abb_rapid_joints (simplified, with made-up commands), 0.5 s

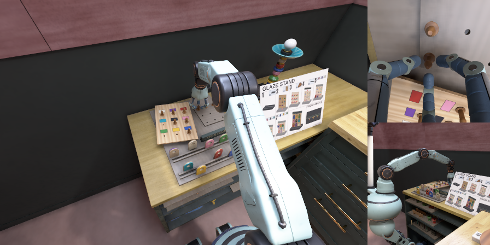R joints 13 56 52 0 58 -168, 658 -168 55, 9 -5 -99, -90 43 -10, 27, tips 0 -22 146, 19 11 146, -19 11 146. Torso joints 270. Base. Camera 46 180 697, 61 -25 -75, -38 -92 0
MoveAbsJ [13.4,56.1,52.3,0.4,57.9,-167.6], v10, fine, tool0;
g_MoveTo 27.3;
Set_thumb [0.0,-22.1,146.1];
Set_index [18.7,10.6,146.4];
Set_middle [-18.6,10.6,146.3];
Set_torso [270.2];
Set_base [0.0,0.0,0.0];

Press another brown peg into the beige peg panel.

MoveAbsJ [13.4,57.7,52.0,0.4,56.5,-167.6], v40, fine, tool0;
g_MoveTo 27.6;
Set_thumb [0.0,-22.2,146.1];
Set_index [19.0,11.0,146.1];
Set_middle [-19.2,11.2,146.0];
Set_base [0.0,-0.1,0.0];
